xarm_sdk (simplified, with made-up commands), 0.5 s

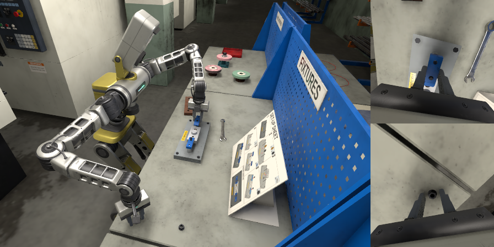R 294 -534 17, 0 0 -100, -66 -75 0, 36. L 405 84 85, 0 0 -100, 100 1 0, 28. Base. Camera 574 -933 797, -19 79 -59, 97 24 2
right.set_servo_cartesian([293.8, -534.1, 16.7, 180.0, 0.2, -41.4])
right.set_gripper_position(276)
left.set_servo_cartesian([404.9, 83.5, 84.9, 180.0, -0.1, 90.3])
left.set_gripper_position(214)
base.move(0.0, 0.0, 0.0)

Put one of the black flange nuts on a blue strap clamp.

right.set_servo_cartesian([293.7, -534.2, 15.9, 180.0, 0.2, -41.4])
left.set_servo_cartesian([404.9, 83.4, 68.8, 179.9, -0.1, 90.3])
left.set_gripper_position(0)
